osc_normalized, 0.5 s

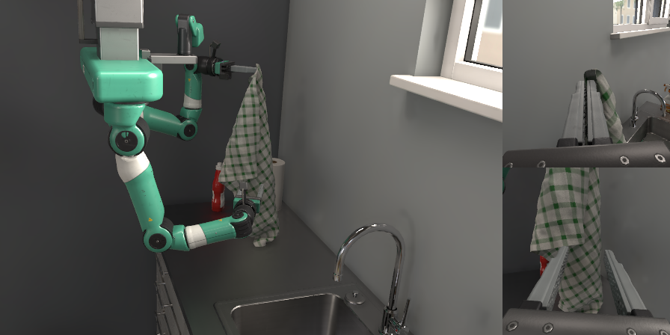R 418 -76 302, 48 87 12, 87 -49 0, 50. L 481 118 658, 70 -71 3, -71 -70 0, 2. Base. Camera -193 -1564 927, 35 88 -33, 93 -36 6

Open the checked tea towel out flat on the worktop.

[-0.035, 0.006, -0.020, 0.022, -0.008, -0.066, -0.24, -0.002, -0.027, 0.001, 0.006, 0.000, 0.102, 1.00, 0.000, 0.000, 0.000]
